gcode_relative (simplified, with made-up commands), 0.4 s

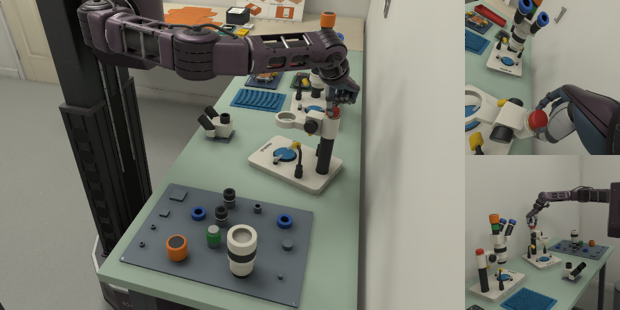R 625 -74 210, -3 -2 -100, 52 85 -3, 13, tips 5 21 104, 21 56 106, 6 38 58, -8 35 52, -19 34 47. Base. Camera 619 -914 651, -23 78 -59, 96 29 0

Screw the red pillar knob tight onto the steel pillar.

G91 G1 X0.0 Y0.0 Z0.0 A0.0 B0.0 C0.0 S0.7
M100 (thumb) 1.3 -11.3 2.4
M100 (index) -5.3 10.8 2.9
